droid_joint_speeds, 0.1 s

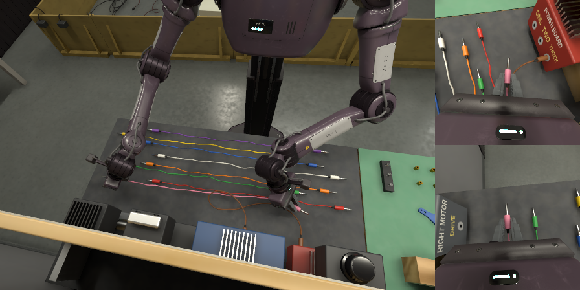R joints 12 33 -12 74 11 -84 85, 501 -521 921, 0 -57 -82, -100 1 0, 13. L joints 29 21 -67 85 27 -100 100, 496 149 922, 26 52 -82, 93 -35 7, 13. Torso joints 894. Base. Camera 702 -17 1731, -43 -15 -89, -18 98 -7

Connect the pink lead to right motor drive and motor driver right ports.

[0.00, 0.00, 0.00, 0.00, 0.00, 0.00, 0.00, 1.00, 0.01, 0.00, 0.00, 0.01, 0.00, -0.02, 0.00, 1.00, 0.000, 0.000, 0.000, 0.00]
